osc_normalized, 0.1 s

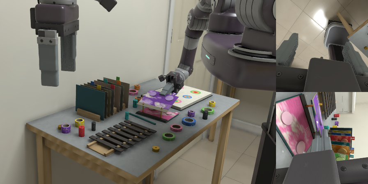R 247 -394 83, 45 82 -36, 18 31 93, 1. L 466 338 361, 0 0 -100, 0 -100 0, 94. Base. Camera 284 873 515, 6 -95 -32, -99 -8 6

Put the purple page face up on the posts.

[-0.001, -0.002, -0.013, 0.000, 0.000, 0.000, 1.00, 0.000, 0.000, 0.000, 0.000, 0.000, 0.000, -1.00, 0.000, 0.000, 0.000]
